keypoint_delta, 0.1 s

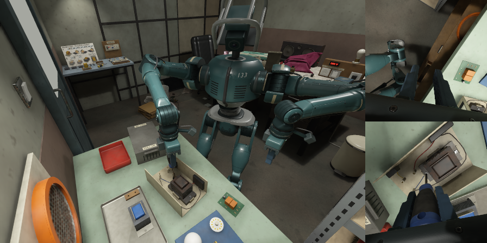R -58 498 467, 1 100 0, 33 0 -94, 32. L 324 490 458, 0 100 1, -68 1 -74, 26. Base. Camera 662, -2 56 83, 100 3 0

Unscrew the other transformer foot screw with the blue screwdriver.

R498502501504500463499500535 L500500500 B500500500
